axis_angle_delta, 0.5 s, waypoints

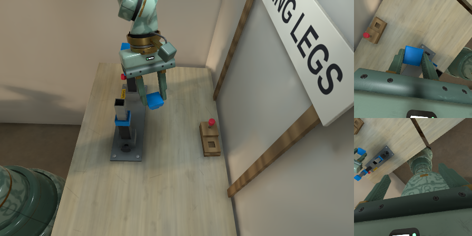R 347 37 546, 0 0 -100, 0 -100 0, 110. L 395 344 251, 26 -24 -93, -71 -71 -1, 38. Base. Camera 540 40 654, -14 55 -82, 93 37 9

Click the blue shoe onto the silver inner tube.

right position: -0.1 0.0 0.0; rotation: 0.48 -0.82 0.30 0.1
left position: -7.6 -2.2 1.6; rotation: -0.01 0.03 -1.00 19.9; gripper: 2.9
base: 0.0 0.1 0.0
